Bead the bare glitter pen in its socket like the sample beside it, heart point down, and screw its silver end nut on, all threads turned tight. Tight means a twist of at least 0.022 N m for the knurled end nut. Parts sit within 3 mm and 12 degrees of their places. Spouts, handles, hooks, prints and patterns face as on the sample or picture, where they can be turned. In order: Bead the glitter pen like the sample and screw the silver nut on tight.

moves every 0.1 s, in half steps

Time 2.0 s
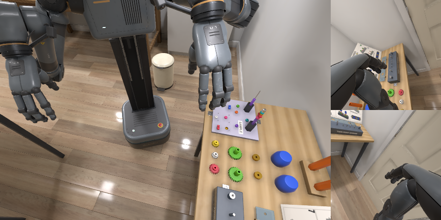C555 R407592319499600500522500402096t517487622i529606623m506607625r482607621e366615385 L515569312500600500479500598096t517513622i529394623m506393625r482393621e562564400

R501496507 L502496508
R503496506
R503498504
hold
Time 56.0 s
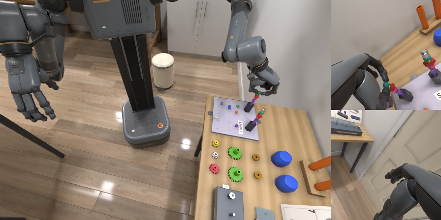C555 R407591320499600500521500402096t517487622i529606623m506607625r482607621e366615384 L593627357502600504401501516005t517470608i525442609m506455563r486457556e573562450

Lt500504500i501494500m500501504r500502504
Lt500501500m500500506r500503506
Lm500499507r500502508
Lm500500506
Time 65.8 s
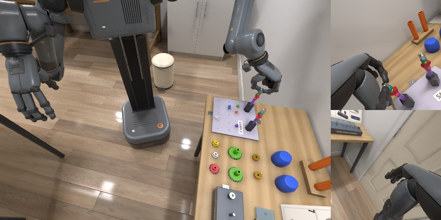C555 R407591320499600500522500402096t517487622i529606623m506607625r482607621e366615385 L594624357506600495406508534001t517467607i525445609m506455563r486458557e570533450

L499500497501602503500
L500500500501604503500
L501500503501606503500
L501502503502606501500
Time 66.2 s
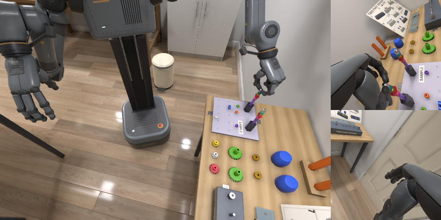C555 R407591320499600500521500402096t517487622i529606624m506607625r482607621e366615385 L593623356501600493464507593001t517467607i525444609m506455563r486458557e566523451

L498502499500606500500
L497500498499606502500
L498500499501604503500
L500500500502604501500
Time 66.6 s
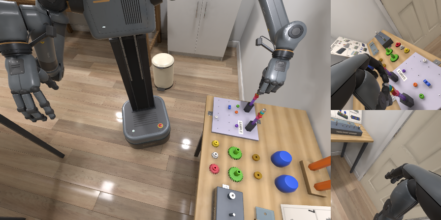C555 R407591320499600500521500402096t517487622i529606623m506607625r482607621e366615385 L592624356496600494540507591001t517467607i525444609m506455563r486458557e571538449

L499502502502604501500
L497502501502606501500
L498502499502606501500
L498502499502604501500
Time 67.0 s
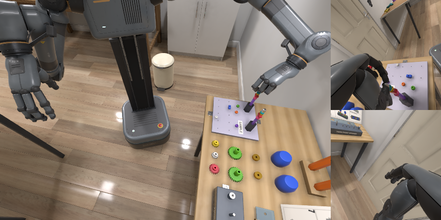C555 R408591320499600500522500402096t517487622i529606623m506607625r482607621e366615385 L592624356493600498589507546001t517467607i525445609m506455563r486458557e574558433

L497500498503588499500
L497500498503570499500
L500500500503542499500
L500500500
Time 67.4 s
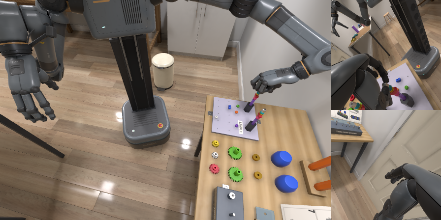C555 R407591320499600500521500402096t517487622i529606623m506607625r482607621e366615385 L591624356494600503599507487001t517467607i525444609m506455563r486458557e570563416

hold
hold
L504498497497498494500t501497499
L505498496493492487500t500499500i500502499
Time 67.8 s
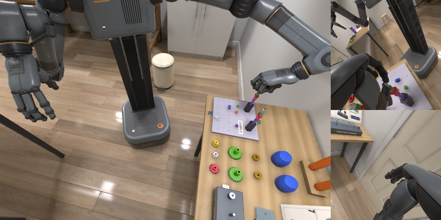C555 R407591320499600500521500402096t517487622i529606624m506607625r482607621e366615385 L592624356496600503599505486001t517467607i525444609m506455563r486458557e571562417

L503498499494484490500t500501500i500499500
L502498501497474496500
L502498501500456500500t500502500i500498500
L501500498500436500500t500502500i500497500
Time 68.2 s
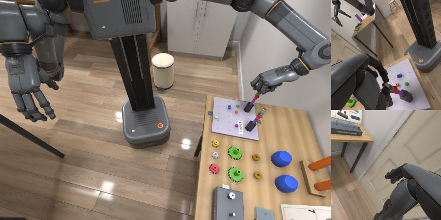C555 R407591320499600500521500402096t517487622i529606624m506607625r482607621e366615385 L592623356500600500600500507003t517469607i525443609m506455563r486458557e573560425

L502500501498416499500t500504500i500495500
L501498503498404499500t500502500
L501496503498398499500i500496500m500501502r500501502
L500498500498396499500t500499500m500500506r500501505
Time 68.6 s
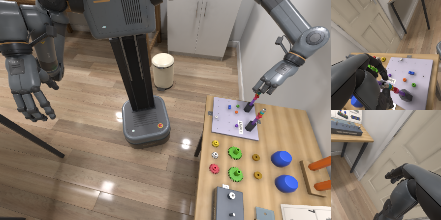C555 R408591320499600500522500402096t517487622i529606624m506607625r482607621e366615384 L593623356500600501580499561008t517471607i525439609m506455563r486458557e574549443

L500500500497396501500m500500506r500502506
L499500502497398501500m500500506r500502506
L501502503498410499500m500500505r500501505
L503500504499424497500m500501505r500500504
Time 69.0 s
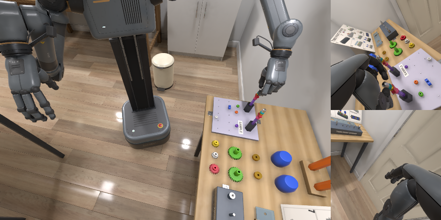C555 R407591320499600500521500402096t517487622i529606624m506607625r482607621e366615384 L593623357500600500509500600008t517471607i525437609m506456571r487460564e569531450

L503500502501434498500
L503500499500442500500
L501500498498448499500m500500501
L497498498498450499500
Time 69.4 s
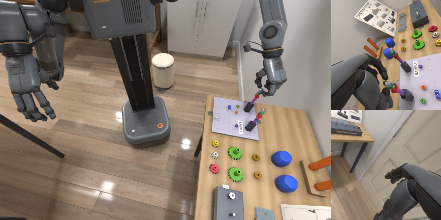C555 R408591320499600500521500402096t517487622i529606624m506607625r482607621e366615385 L594623357501600500465500594008t517470607i525437609m506456575r487460566e565521446

L494500499499452502500
L494502499499460502500
L498502499500470500500
L502502501500478500500
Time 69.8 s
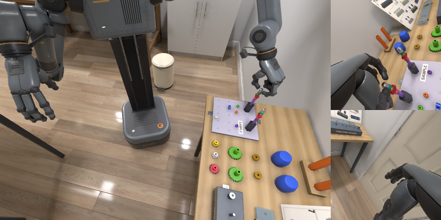C555 R407591320499600500521500402096t517487622i529606624m506607625r482607621e366615385 L593623357500600500439500579008t517470607i525437609m506456575r487460566e556509431

L502500501500480500500
L499500502500480500500
L498498495498480499500e482490479
L499498497500480500500e495496497
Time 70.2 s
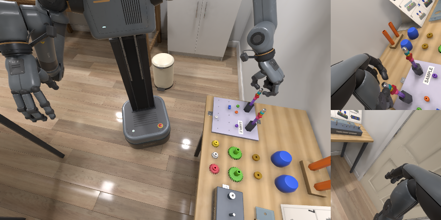C555 R407591320499600500521500402096t517487622i529606623m506607625r482607621e366615384 L593623356500600499428501569008t517470607i525437609m506456575r487460566e551506424

L502500505503478499500e498498499
L503502506501478498500
L501502503500478500500e498500495
L499500497498464499500e500504496
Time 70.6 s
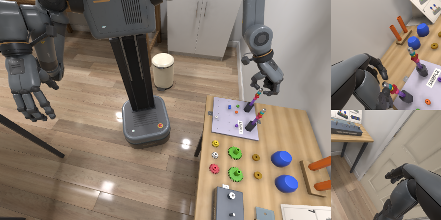C555 R407591320499600500521500402096t517487622i529606623m506607625r482607621e366615385 L593623357500600500419500559008t517470607i525437609m506456575r487460566e551506423

L498498499498444499500
L499500502500430500500e505514482
L498500499500418500500e524532486
L496502500501406498500e532550484
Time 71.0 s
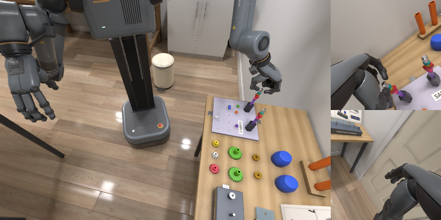C555 R407591320499600500521500402096t517487622i529606623m506607625r482607621e366615385 L593623357500600499401500511008t517470607i525437609m506456575r487460566e553509421

L495502502503412499500e530554480
L496502500502430501500e521546482
L498500499500460500500
L500498500498484499500
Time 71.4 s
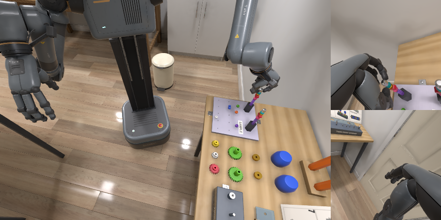C555 R408591320499600500521500402096t517487622i529606623m506607625r482607621e366615384 L592624357499600500408500462008t517470607i525437609m506456575r487460566e557518417

hold
hold
hold
hold
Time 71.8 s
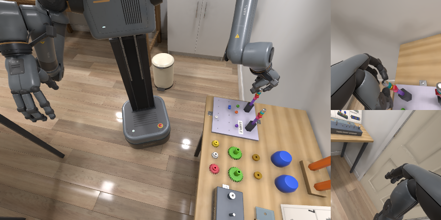C555 R407591320499600500521500402096t517487622i529606624m506607625r482607621e366615384 L592623357500600500408500460008t517470607i525437609m506456575r487460566e557518417

hold
L503500499
hold
hold
hold
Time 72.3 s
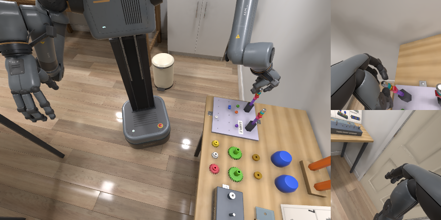C555 R407591320499600500521500402096t517487622i529606624m506607625r482607621e366615384 L593623357500600500408500460008t517470607i525437609m506456575r487460566e557518417

L501500503500502500500t500496500i499505500
L503498504500506500500
L503498504500508500500t500496500i499505500
L503500504500512500500t500497500i499506499
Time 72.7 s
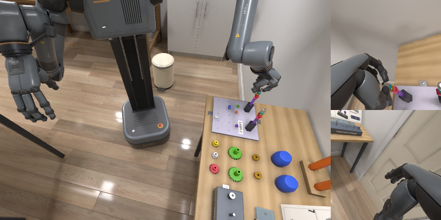C555 R407591320499600500521500402096t517487622i529606624m506607625r482607621e366615384 L593623357500600500407500464002t517467607i525441609m506456575r487460566e558518418

L502500501500522500500
L500500500500532500500t501502500i500501499
L502500501500550500500t501499498i500502498m500500499r500500499e526510556
L502500501500568500500t501496497i500504497m500500497r500500497
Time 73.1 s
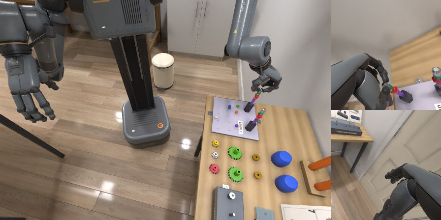C555 R407591320499600500521500402096t517487622i529606624m506607625r482607621e366615385 L593623357500600500400500494001t517467607i525444609m506456574r487460566e561519426

L503500502500578500500
L502500501499582502500i500504498m500500497r500500497
L498502499499586502500t501494498i500506498m500500497r500500497e541612635
L497502498499588502500m500500497
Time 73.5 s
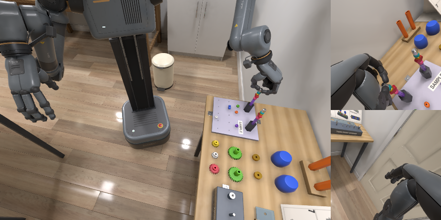C555 R407591320499600500522500402096t517487622i529606623m506607625r482607621e366615385 L593623357500600500415499553000t517467607i525444608m506456570r487460562e569533450

L502502501500586500500m500500497r500500497e505588590
L503502499500586500500m500500497r500500497
L502502501500584500500t501494498m500500497
L502502501499576502500m500500497r500499498
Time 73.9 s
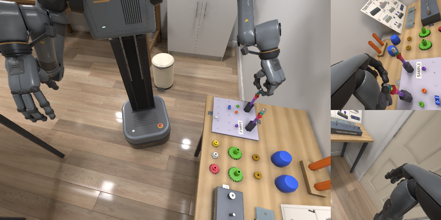C555 R407591320499600500521500402096t517487622i529606624m506607625r482607621e366615384 L593623357500600500463500593000t517466607i525445609m506456567r487460559e570544463

L502502501499566502500
L503500499500562500500m500500497r500499498e504492481
L503500499501562498500e507522488
L503500499501566498500
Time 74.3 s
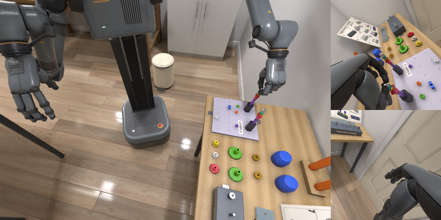C555 R407591320499600500521500402096t517487622i529606624m506607625r482607621e366615385 L593623357501600500508500600000t517466607i525444609m506456564r487458557e570544461

L501500498502570501500m500499499r500499499e511556476
Re500500500 L500500500502578501500
L500500500502590501500
L501500498502598501500
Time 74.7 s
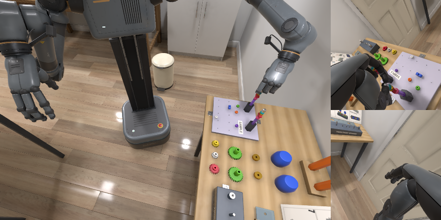C555 R407591320499600500522500402096t517487622i529606623m506607625r482607621e366615384 L593623357500600499564500577000t517466607i525444609m506455563r486458556e573558453

L499500497502602501500
L499502497503604499500e498546393
L499502497503604499500
L500500500503590499500
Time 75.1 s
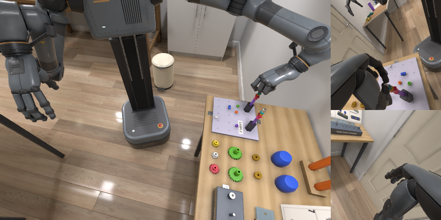C555 R407591320499600500522500402096t517487622i529606623m506607625r482607621e366615385 L593624356499600499599501513000t517466607i525444609m506455563r486457556e572569433

L500500500503572499500e489504430
L501500498504546497500
hold
L503500499501504498500
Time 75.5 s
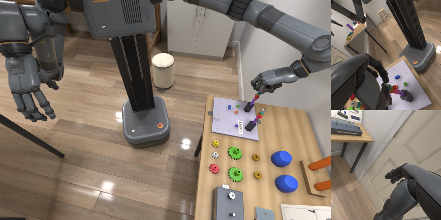C555 R407591320499600500522500402096t517487622i529606623m506607625r482607621e366615385 L592623356499600499599501486000t517466607i525444609m506455563r486457556e571570423

hold
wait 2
L501500498
Le498508499
Le495518497
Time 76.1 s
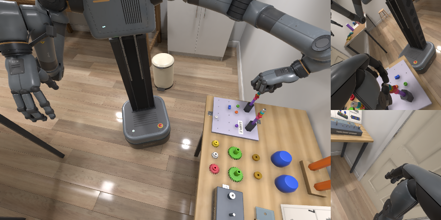C555 R407591320499600500521500402096t517487622i529606624m506607625r482607621e366615385 L592623356499600499599501485000t517466607i525444609m506455563r486457556e571570423

Lt500497499i500504498
L501500498501496498500t500499500i500501500e497512501
L502500501502490497500t500501500i500499500
L502500501503482499500t500502500i500498500
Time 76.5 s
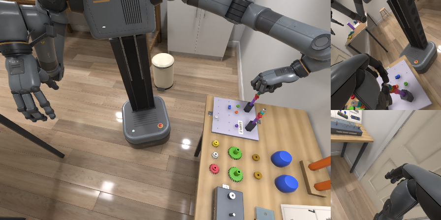C555 R407591320499600500521500402096t517487622i529606624m506607625r482607621e366615385 L592623356500600499599500489001t517467607i525444610m506455563r486457556e570573423

L503500499503468499500t500503500i500497500
L501500498501448498500t500503500i500497500
L502498501501428498500t500504500i500493499m500501503r500501503
L501498503500412500500t500502500m500501507r500501505
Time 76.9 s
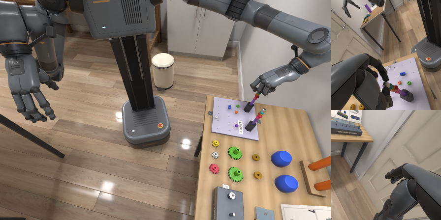C555 R407591320499600500521500402096t517487622i529606623m506607625r482607621e366615385 L593624356500600500597500525006t517470607i525440609m506455563r486458557e571573433

L501498503498402499500i500497499m500501508r500501505
L501500503498396499500m500501507r500501506e501462610
L501500503498396499500i500501500m500500505r500501505
L501500503500398500500m500500504r500501505
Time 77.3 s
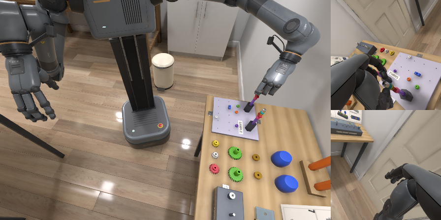C555 R408591320499600500522500402096t517487622i529606623m506607625r482607621e366615384 L593624356500600501553499585008t517471607i525436609m506457572r487459564e572566455

L499500502498404499500
L500500500498414499500
L497500501498424499500e493448526
L497502501498426499500
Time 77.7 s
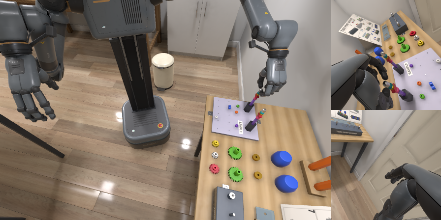C555 R407591320499600500521500402096t517487622i529606623m506607625r482607621e366615384 L594623357500600501491499600008t517471607i525437609m506457575r487460567e570554464

L497502501498424499500
L500500500498424499500
L502500501498416499500
L502500501498404499500
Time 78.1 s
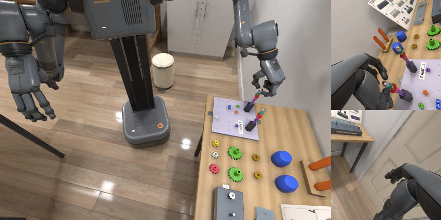C555 R407591320499600500521500402096t517487622i529606623m506607625r482607621e366615384 L593624357500600501438499579008t517471607i525437609m506457575r487460567e570556465

L500498500498396499500
L502498501500394500500
L503498502501394498500
L503498502501396498500
